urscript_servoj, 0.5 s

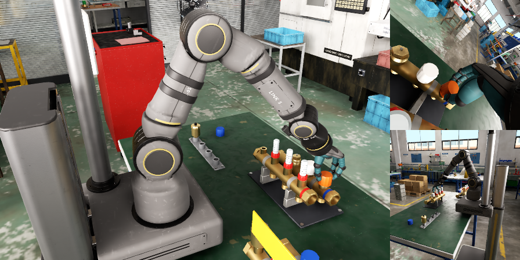R joints 11 18 1 121 33 5 -36, 502 -59 100, -1 1 -100, 99 -11 -1, 27, tips 12 18 104, 21 57 105, 5 57 105. Torso joints 592. Base. Camera -75 -594 620, 32 83 -46, 93 -37 -4
servoj([0.1953, 0.3160, 0.0110, 2.1108, 0.5773, 0.0947, -0.6341])
rq_move(171)
set_thumb([0.012, 0.018, 0.104])
set_index([0.021, 0.057, 0.105])
set_middle([0.005, 0.057, 0.105])
set_torso([0.592])
set_base([0.000, 0.000, 0.0000])

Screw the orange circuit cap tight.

servoj([-0.8935, 0.5967, -1.0375, 2.0669, 0.3604, 0.2566, 0.4212])
rq_move(218)
set_thumb([0.016, 0.045, 0.095])
set_index([0.018, 0.043, 0.101])
set_middle([0.005, 0.042, 0.099])
set_torso([0.590])
set_base([0.000, 0.000, -0.0003])
